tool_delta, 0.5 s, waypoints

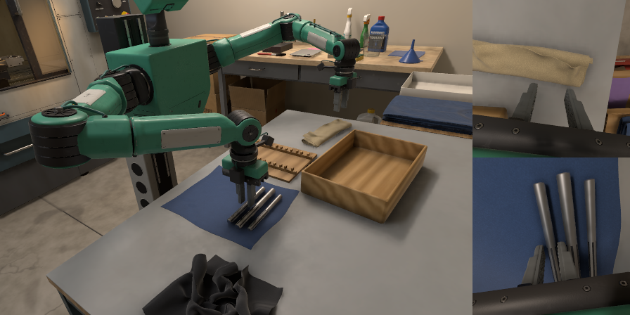R -4 490 664, -1 100 0, 82 0 -58, 19. L 375 413 1126, 0 100 -1, 74 0 67, 40. Base. Camera 514, -3 48 88, 100 6 0

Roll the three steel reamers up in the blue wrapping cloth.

R496503464500500492500 L482403494501500494500 B500500500
